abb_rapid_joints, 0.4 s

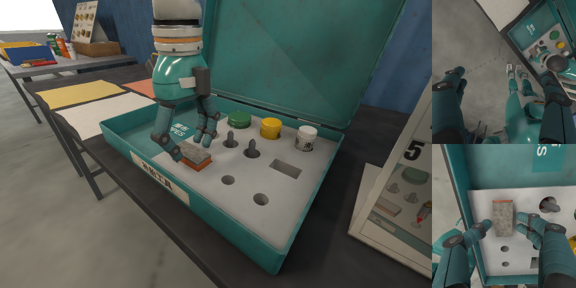R joints 97 28 -91 83 94 -72 119, 461 10 59, 1 -1 -100, 70 -71 1, 42, tips 0 -30 146, 12 29 146, -12 29 147. L joints 130 60 -86 64 -61 115 -53, 474 233 484, 0 0 -100, 0 -100 0, 126, tips 0 75 145, 12 -74 147, -12 -74 147. Torso joints 485. Base. Head -6 34. Camera 196 -9 239, 82 -8 -56, -10 -100 0
T_ROB_R: MoveAbsJ [97.1,27.6,-91.5,82.8,93.9,-72.3,119.3], vmax, fine, tool0;
T_ROB_R: g_MoveTo 41.6;
T_ROB_R: Set_thumb [0.0,-29.9,145.8];
T_ROB_R: Set_index [11.5,28.7,146.3];
T_ROB_R: Set_middle [-11.5,29.0,147.0];
T_ROB_L: MoveAbsJ [130.3,59.5,-86.1,63.8,-61.1,114.8,-53.5], vmax, fine, tool0;
T_ROB_L: g_MoveTo 126.1;
T_ROB_L: Set_thumb [0.0,75.1,145.4];
T_ROB_L: Set_index [11.5,-74.1,146.5];
T_ROB_L: Set_middle [-11.5,-74.1,146.5];
Set_torso [484.6];
Set_base [0.0,0.0,0.0];
Set_head [-5.7,34.3];

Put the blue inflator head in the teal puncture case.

T_ROB_R: MoveAbsJ [102.1,30.9,-87.7,85.5,98.4,-77.6,119.3], vmax, fine, tool0;
T_ROB_R: g_MoveTo 41.9;
T_ROB_R: Set_thumb [0.0,-30.0,145.8];
T_ROB_R: Set_index [11.5,28.9,146.3];
T_ROB_R: Set_middle [-11.5,29.1,146.9];
Set_base [0.0,0.2,0.0];
Set_head [-5.8,34.3];
